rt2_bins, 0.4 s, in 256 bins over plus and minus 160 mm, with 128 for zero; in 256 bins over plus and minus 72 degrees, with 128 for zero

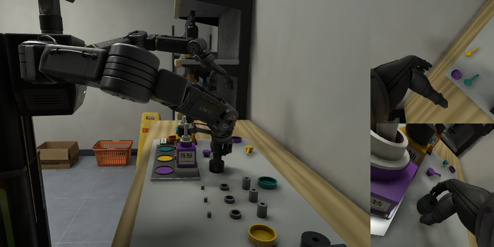R 542 -205 900, 0 0 -100, 39 92 0, 59, tips 13 3 105, 20 75 106, 6 75 106, -8 34 56, -18 33 50. L 662 130 1092, 1 0 -100, -92 40 0, 81, tips 13 10 103, 18 -89 104, 3 -90 105, -11 -90 102, -24 -88 86. Base. Camera 275 -942 1217, 21 95 -24, 98 -22 0

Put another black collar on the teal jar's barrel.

0 128 128 127 128 128 128 84 128 132 128 127 126 128 128 124 128 128 128 128 128 128 128 128 128 128 128 128 128 0 128 128 128 128 128 128 128 128 128 128 128 128 128 128 128 128 128 128
